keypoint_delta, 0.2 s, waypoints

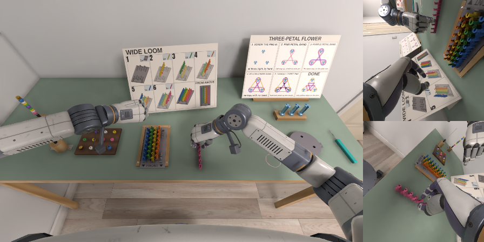R 75 598 324, 0 100 7, -100 0 2, 5, tips 15 33 124, 16 61 125, 6 44 74, -10 40 66, -22 39 60. L -164 490 421, 1 62 79, -100 0 1, 5, tips 15 -33 124, 15 -61 125, 7 -44 75, -10 -40 65, -21 -39 60. Base. Head 0 53. Camera 633, 0 80 61, 100 0 0

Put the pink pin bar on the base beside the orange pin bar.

R499503500505501501496501501t500500500i499500500m500500500r500500499l500500500 L500500500495500500504500500t500500500i500500500r500500499l500500500 B500500500
